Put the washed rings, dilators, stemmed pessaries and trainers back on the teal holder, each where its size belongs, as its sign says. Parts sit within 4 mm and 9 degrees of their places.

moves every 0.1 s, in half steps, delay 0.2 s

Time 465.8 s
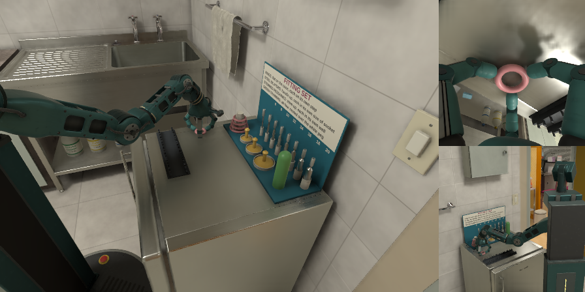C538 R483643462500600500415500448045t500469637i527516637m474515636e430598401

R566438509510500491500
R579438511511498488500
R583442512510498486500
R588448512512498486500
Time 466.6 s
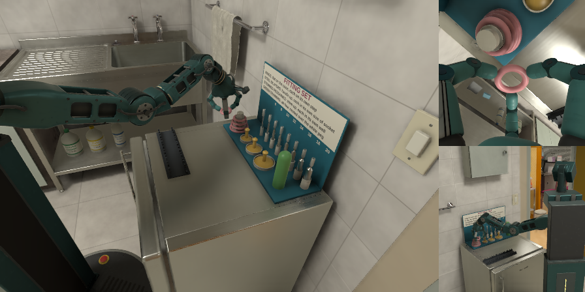C538 R513620467516598514417521448045t500469636i527515637m474515636e445577403

R531512505506500494500
R513512502
R504504501501500497500
hold
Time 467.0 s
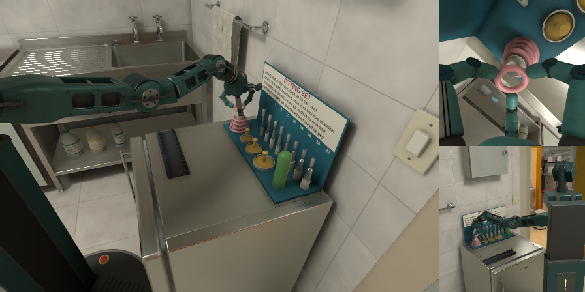C538 R522620468521596519418528449045t500469636i527515637m474515636e448570403

hold
R501514502
R499530503
R501528502
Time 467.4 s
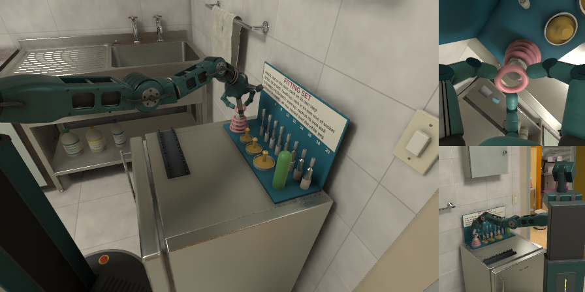C538 R523620469522596520419529449045t500469636i527515637m474515636e448571403

R503520503
R503508501
R501502502
hold
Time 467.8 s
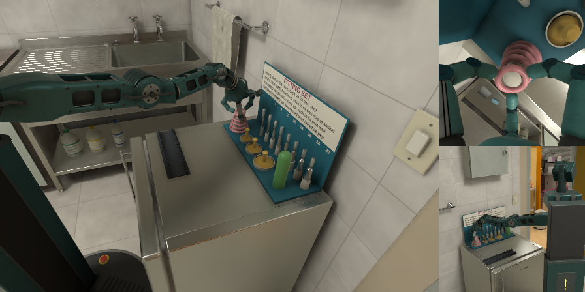C538 R523625469521596519419528449045t500469636i527515637m474515636e449566403

Ri496497497m503498499
Rt500502500i497497498m502498499
Rt500501500i499499500m501499500
Rt500499500i500500501m499500500
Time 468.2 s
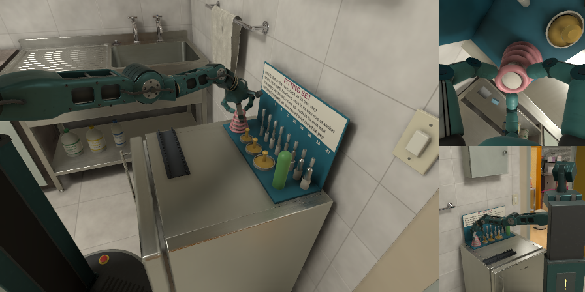C538 R523626469521596520419529449045t500469636i527515636m474515636e449566404

Rt500498499i501501500m499501500
Rt500498500i501501501m498501501
Rt500497502i502501502m498501502
Rt500496505i505503506m495503506
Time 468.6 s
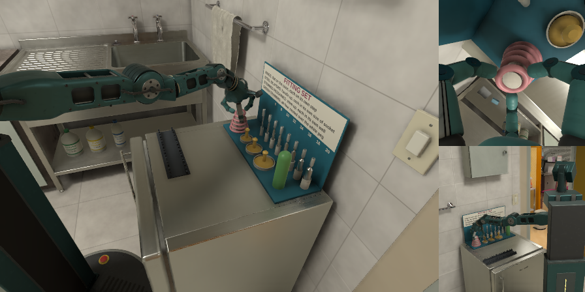C538 R523625469522596520419529449047t500468636i528516637m473516636e449566404

Rt500496506i504502506
Ri502501504
Ri500500501
Rm500500501
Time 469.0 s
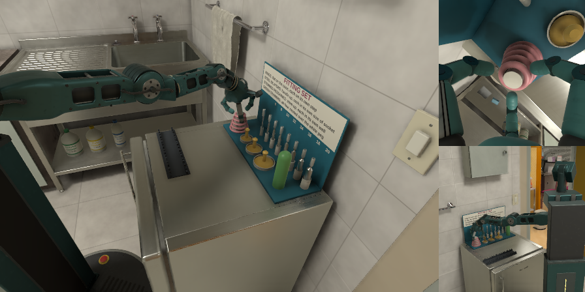C538 R523626469521596520419529449058t500463641i533519643m468518642e449566404

hold
R499498498
R499486498
R499472498
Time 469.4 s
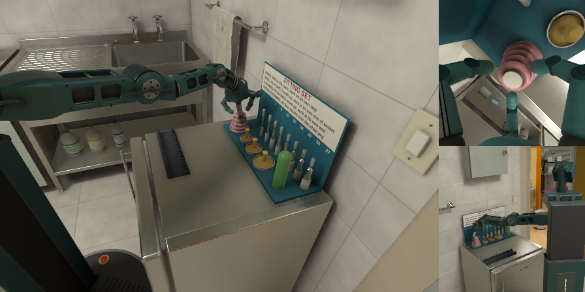C538 R523625469521596520419529449058t500463643i532519643m468519643e449566403

R497458497
R494454489501500497500
R488460474503502497500
R483470459505504494500
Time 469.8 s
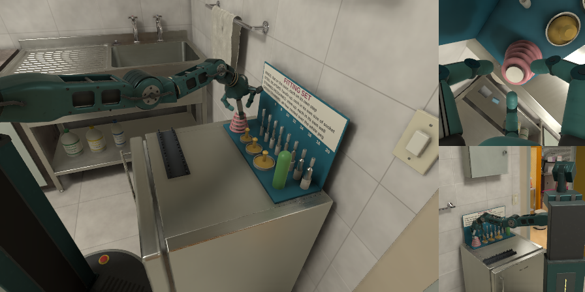C538 R523619469522596520419529449058t500463643i532519643m468519643e448573402

R476472443506506492500
R470470430508506491500
R462468420509508489500
R460466412512510486500
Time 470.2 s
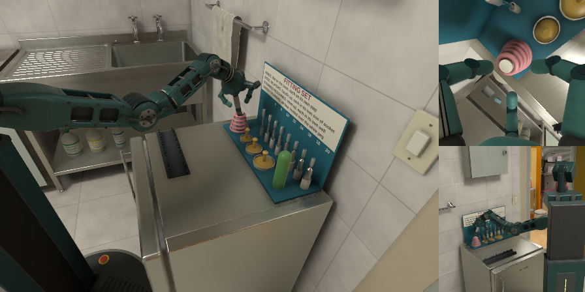C538 R519612459527594523419535453058t500463643i532519643m468519643e443591395

R459464408512510484500
R461464410510510486500
R463468417509508489500
R469472428508506491500
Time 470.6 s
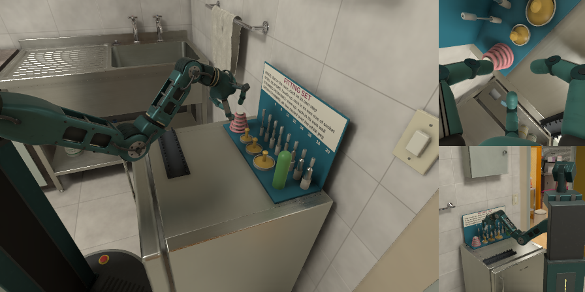C538 R510605441538588529421547462058t500463643i532519643m468519643e435607384

R476476445505504494500
R485482461
R493490479
hold
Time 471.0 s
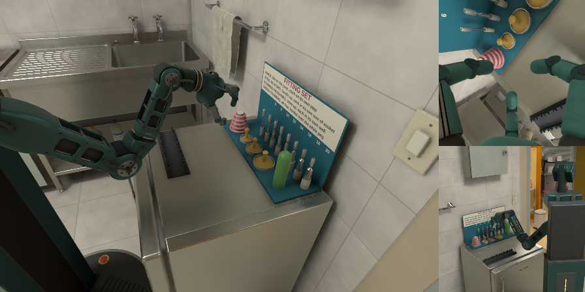C538 R504599427545584531422554468058t500463643i532519643m468519643e433613378

R500498500
hold
hold
hold
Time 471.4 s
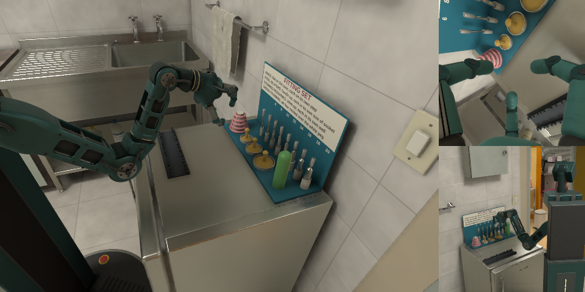C538 R504599425544584531422553467058t500463643i532519643m468519643e433612378

hold
hold
hold
hold
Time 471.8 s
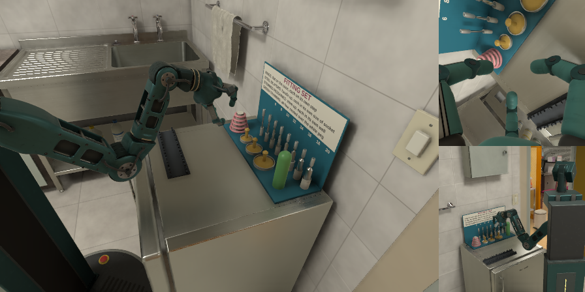C538 R504598425544584531422553467058t500463643i532519643m468519643e433612378

hold
hold
hold
hold
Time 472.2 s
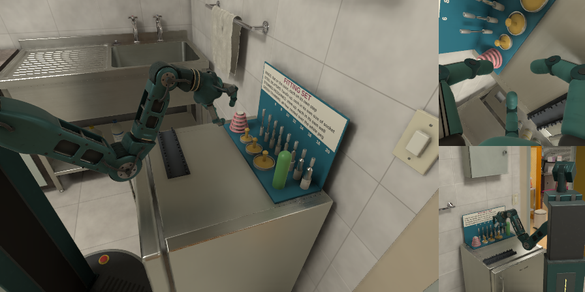C538 R504598425544584531422553467058t500463643i532519643m468519643e433612378

done
